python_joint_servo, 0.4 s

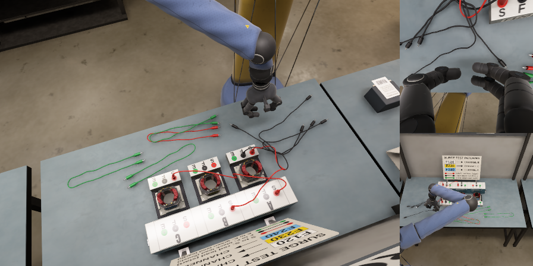R joints 95 51 -115 115 -59 -4 -117, 663 -251 109, 4 17 -99, -2 -99 -17, 20, tips 0 -22 159, 15 21 160, -15 21 160. Torso joints 862. Base. Camera 1185 -543 992, -46 2 -89, 14 99 -5
arm.servo_j([1.651, 0.893, -2.016, 2.015, -1.037, -0.076, -2.045])
arm.gripper.move(0.020)
arm.move_thumb(0.000, -0.022, 0.159)
arm.move_index(0.015, 0.021, 0.160)
arm.move_middle(-0.015, 0.021, 0.160)
torso.move(0.862)
base.move(0.000, 0.000, 0.000)

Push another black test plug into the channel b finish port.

arm.servo_j([1.677, 0.685, -2.113, 1.980, -1.158, -0.100, -2.521])
arm.gripper.move(0.021)
torso.move(0.863)
